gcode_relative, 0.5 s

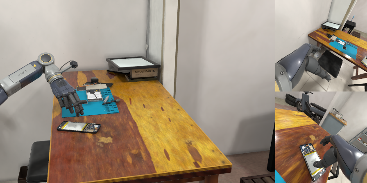R 454 -535 74, 4 -31 -95, -41 -87 27, 73, tips 15 3 125, 24 90 126, 6 90 125, -10 40 66, -21 39 59. L 420 29 247, 5 -69 -72, -99 -12 5, 96, tips 15 12 123, 21 -106 124, 4 -106 125, -13 -107 122, -28 -104 102. Camera -388 -1362 583, 79 51 -35, 54 -84 1

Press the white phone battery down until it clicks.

T1 G91 G1 X-4.3 Y7.3 Z0.5 A-5.3 B4.6 C17.7 S72.5
T2 G91 G1 X-0.1 Y0.4 Z0.0
